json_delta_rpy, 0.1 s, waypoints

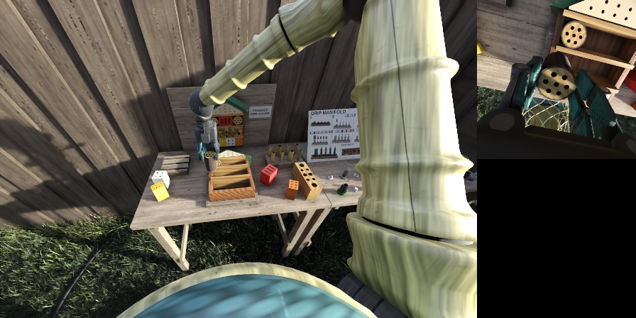R 688 -45 208, -1 0 -100, -20 -98 0, 50. Base. Camera 131 -23 669, 72 -20 -67, -27 -96 0

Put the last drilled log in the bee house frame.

{"arm": {"position": {"x": 13.2, "y": -50.6, "z": 0.7}, "rotation": {"roll": -0.3, "pitch": -0.1, "yaw": -1.9}, "grip": 0.33}, "base": {"forward": 0.1, "left": 0.0, "turn_left": 0.0}}
